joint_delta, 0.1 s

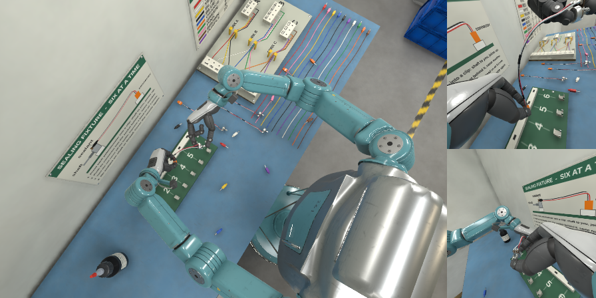R joints 59 27 -39 79 102 -68 17, 525 -47 272, -49 72 -49, 83 55 -2, 9, tips 16 30 124, 16 63 126, 6 44 64. L joints 67 5 -36 43 68 -74 -22, 606 38 138, -30 -24 -92, -69 73 3, 0, tips 15 -36 124, 16 -54 126, 7 -45 62. Torso joints 330. Base. Camera 369 88 1139, 10 -17 -98, -87 -49 0

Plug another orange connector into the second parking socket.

R462490480542436583554491t501506499i501492497m500500500 L459544512583485515569501t503484495i503515494m500500501 B500500500
